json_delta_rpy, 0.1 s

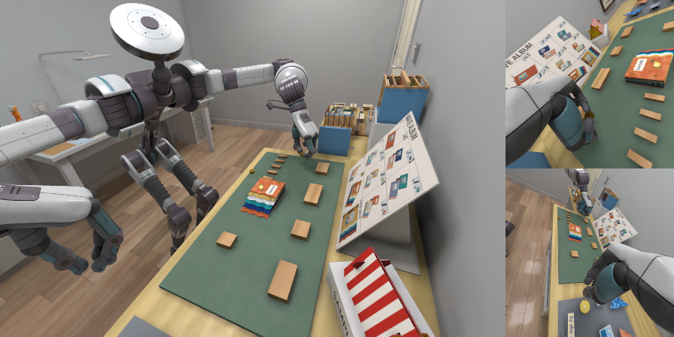R 697 -531 225, -1 0 -100, 34 94 -1, 4, tips 22 46 153, 29 71 155, 6 70 154. L 721 171 71, 1 0 -100, -90 44 -1, 6, tips 24 -39 133, 27 -74 135, 9 -55 79. Camera 1048 -541 506, -54 65 -53, 80 60 -7

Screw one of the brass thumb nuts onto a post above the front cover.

{"right": {"position": {"x": 0.0, "y": 0.1, "z": 0.0}, "grip": 0.03}, "left": {"position": {"x": -1.9, "y": -8.3, "z": 0.0}, "rotation": {"roll": 0.3, "pitch": -0.2, "yaw": 6.3}, "grip": 0.00}}
